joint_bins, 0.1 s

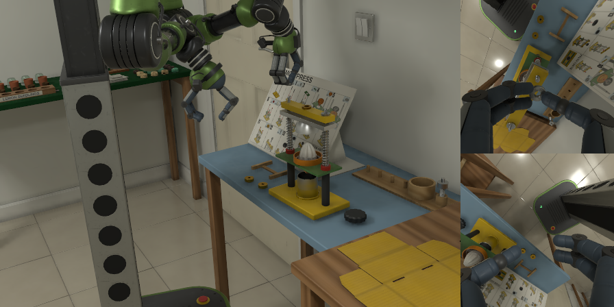R joints -69 -46 134 -40 -91 -86, 181 -161 280, 0 0 -100, -91 43 0, 42, tips 0 -30 130, 12 29 131, -12 29 131. L joints -51 11 98 -41 -103 -100, 419 -89 330, 3 -4 -100, 77 64 0, 10, tips 0 14 128, 12 -13 131, -12 -14 131. Torso joints 837. Base. Camera -57 -1525 732, 19 91 -37, 97 -23 -7

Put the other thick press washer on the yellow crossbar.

128 128 128 128 128 128 84 128 128 128 128 128 128 128 128 128 127 128 126 126 129 129 0 128 128 128 128 128 128 128 128 128 128 128 128 128
